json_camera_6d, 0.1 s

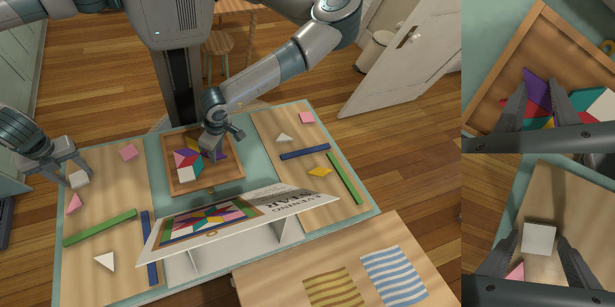R -496 75 704, -5 50 86, 85 -44 31, 66. L -52 6 778, -5 51 86, -46 76 -47, 36. Base. Camera 701, 5 -50 -86
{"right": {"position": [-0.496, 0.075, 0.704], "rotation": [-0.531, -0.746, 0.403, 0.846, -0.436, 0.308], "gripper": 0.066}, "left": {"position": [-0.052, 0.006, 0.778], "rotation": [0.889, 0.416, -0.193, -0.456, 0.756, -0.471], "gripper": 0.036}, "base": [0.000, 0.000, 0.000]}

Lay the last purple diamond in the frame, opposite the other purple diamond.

{"right": {"position": [-0.496, 0.078, 0.707], "rotation": [-0.531, -0.744, 0.404, 0.845, -0.436, 0.308], "gripper": 0.066}, "left": {"position": [-0.052, 0.007, 0.779], "rotation": [0.889, 0.416, -0.192, -0.456, 0.755, -0.471], "gripper": 0.026}, "base": [0.000, 0.000, 0.000]}
